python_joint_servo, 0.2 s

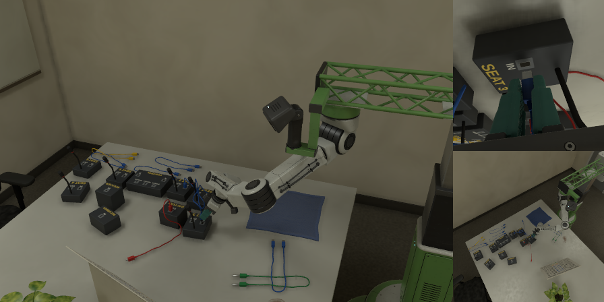R joints -62 75 112 101 -39 -54 -66, 845 81 93, 54 5 -84, -10 99 0, 14. Torso joints 486. Base. Camera 180 1429 1314, 32 -79 -51, -93 -36 -3
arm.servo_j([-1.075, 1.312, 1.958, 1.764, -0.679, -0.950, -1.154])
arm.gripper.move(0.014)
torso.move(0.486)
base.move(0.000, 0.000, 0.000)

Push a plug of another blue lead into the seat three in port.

arm.servo_j([-1.078, 1.293, 1.962, 1.759, -0.652, -0.945, -1.166])
arm.gripper.move(0.000)
